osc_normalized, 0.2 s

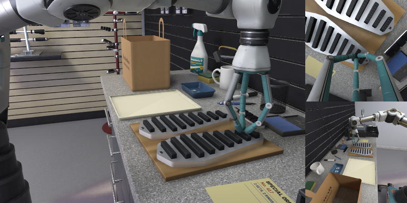R 736 -295 51, -1 0 -100, 98 20 -1, 8, tips 0 -9 200, 10 6 202, -9 5 201. Base. Camera 433 -833 323, 13 94 -33, 99 -14 -1

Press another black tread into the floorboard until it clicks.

[-0.087, -0.018, -0.011, 0.000, 0.000, 0.000, 0.90, 0.000, 0.000, 0.000, 0.000, 0.000, 0.000, 0.009, -0.005, -0.006, 0.001, -0.002, 0.000]
